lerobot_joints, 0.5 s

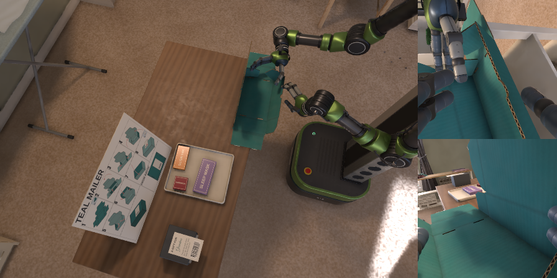R joints 6 17 60 85 -111 -11, 575 -37 87, 42 91 -3, 91 -42 -4, 119, tips 0 -68 146, 12 67 146, -12 68 147. L joints -13 -14 124 11 -94 -32, 461 42 89, 59 -63 -51, -34 38 -86, 66, tips 0 42 145, 12 -40 147, -12 -41 147. Torso joints 631. Base. Camera 602 767 1197, 11 -36 -93, -96 -27 -1
{"right_j1.pos": 6.0, "right_j2.pos": 16.6, "right_j3.pos": 60.4, "right_j4.pos": 85.2, "right_j5.pos": -110.6, "right_j6.pos": -10.6, "right_grip.pos": 94, "right_thumb_x.pos": 0.0, "right_thumb_y.pos": -68.5, "right_thumb_z.pos": 145.6, "right_index_x.pos": 11.5, "right_index_y.pos": 66.9, "right_index_z.pos": 146.5, "right_middle_x.pos": -11.5, "right_middle_y.pos": 67.6, "right_middle_z.pos": 146.8, "left_j1.pos": -13.2, "left_j2.pos": -13.8, "left_j3.pos": 124.0, "left_j4.pos": 10.6, "left_j5.pos": -93.6, "left_j6.pos": -32.0, "left_grip.pos": 52, "left_thumb_x.pos": 0.0, "left_thumb_y.pos": 42.5, "left_thumb_z.pos": 145.4, "left_index_x.pos": 11.5, "left_index_y.pos": -40.3, "left_index_z.pos": 147.0, "left_middle_x.pos": -11.5, "left_middle_y.pos": -40.8, "left_middle_z.pos": 146.7, "t1.pos": 630.6, "forward.pos": 0.0, "left.pos": 0.0, "turn_left.pos": 0.0}

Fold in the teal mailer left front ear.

{"right_j1.pos": 5.9, "right_j2.pos": 17.2, "right_j3.pos": 58.8, "right_j4.pos": 85.5, "right_j5.pos": -110.8, "right_j6.pos": -10.3, "right_grip.pos": 96, "right_thumb_x.pos": 0.0, "right_thumb_y.pos": -68.4, "right_thumb_z.pos": 145.6, "right_index_x.pos": 11.5, "right_index_y.pos": 67.3, "right_index_z.pos": 146.3, "right_middle_x.pos": -11.5, "right_middle_y.pos": 71.6, "right_middle_z.pos": 144.8, "left_j1.pos": -14.5, "left_j2.pos": -6.8, "left_j3.pos": 117.9, "left_j4.pos": 10.4, "left_j5.pos": -93.7, "left_j6.pos": -30.3, "left_grip.pos": 53, "left_thumb_x.pos": 0.0, "left_thumb_y.pos": 42.5, "left_thumb_z.pos": 145.4, "left_index_x.pos": 11.5, "left_index_y.pos": -40.6, "left_index_z.pos": 147.0, "left_middle_x.pos": -11.5, "left_middle_y.pos": -40.9, "left_middle_z.pos": 146.8, "t1.pos": 630.3, "forward.pos": 0.1, "left.pos": 0.1, "turn_left.pos": 0.0}
